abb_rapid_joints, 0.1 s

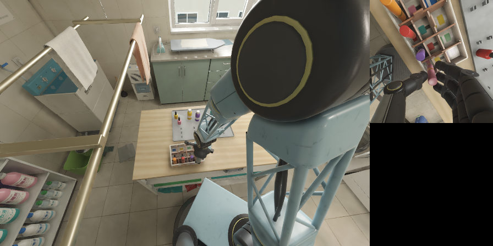R joints -60 23 -8 142 -3 10 46, 326 317 104, 10 2 -99, 98 16 10, 17, tips 0 -20 176, 30 17 178, 0 20 178, -30 16 178. Torso joints 552. Base. Head 31 53. Camera 3 242 874, 51 31 -80, 51 -86 0
MoveAbsJ [-60.3,23.2,-8.5,142.4,-2.6,10.4,46.0], vmax, fine, tool0;
g_MoveTo 17.2;
Set_thumb [0.0,-20.4,175.8];
Set_index [30.3,16.9,177.8];
Set_middle [0.0,20.1,178.4];
Set_ring [-30.3,15.9,177.7];
Set_torso [551.7];
Set_base [0.0,0.0,0.0];
Set_head [30.9,53.3];

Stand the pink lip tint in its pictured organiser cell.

MoveAbsJ [-59.8,26.0,-8.0,142.4,-2.3,7.4,45.9], vmax, fine, tool0;
g_MoveTo 2.3;
Set_thumb [0.0,-18.2,174.1];
Set_index [30.3,17.6,177.5];
Set_middle [0.0,15.9,177.2];
Set_ring [-30.3,15.9,177.8];
Set_base [0.1,0.0,0.0];
Set_head [30.8,53.3];
